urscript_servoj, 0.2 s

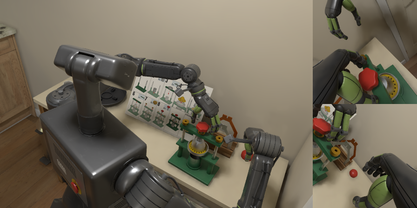R joints 38 35 -2 116 57 -96 -7, 498 -250 275, 21 5 -98, 80 56 20, 62, tips 15 8 124, 21 85 125, 4 85 125, -13 86 122, -28 88 109. L joints 91 19 -82 85 101 -63 -18, 486 -58 258, 0 0 -100, -14 99 0, 76, tips 16 -1 125, 23 -92 126, 6 -92 126, -10 -40 63, -22 -40 56. Torso joints 468. Base. Camera -222 -473 977, 56 55 -62, 73 -68 7
servoj([0.6633, 0.6186, -0.0379, 2.0212, 1.0016, -1.6744, -0.1155]) # right
rq_move(91) # right
set_thumb([0.015, 0.008, 0.124]) # right
set_index([0.021, 0.085, 0.125]) # right
set_middle([0.004, 0.085, 0.125]) # right
set_ring([-0.013, 0.086, 0.122]) # right
set_little([-0.028, 0.088, 0.109]) # right
servoj([1.5796, 0.3399, -1.4275, 1.4881, 1.7569, -1.0923, -0.3105]) # left
rq_move(53) # left
set_thumb([0.016, -0.001, 0.125]) # left
set_index([0.023, -0.092, 0.126]) # left
set_middle([0.006, -0.092, 0.126]) # left
set_ring([-0.010, -0.040, 0.063]) # left
set_little([-0.022, -0.040, 0.056]) # left
set_torso([0.468])
set_base([0.000, 0.000, 0.0000])

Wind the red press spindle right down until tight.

rq_move(90) # right
set_ring([-0.013, 0.085, 0.122]) # right
servoj([1.5796, 0.3408, -1.4274, 1.4891, 1.7568, -1.0921, -0.3102]) # left
rq_move(54) # left
set_ring([-0.010, -0.041, 0.065]) # left
set_little([-0.021, -0.039, 0.059]) # left
set_base([0.000, 0.000, 0.0002])
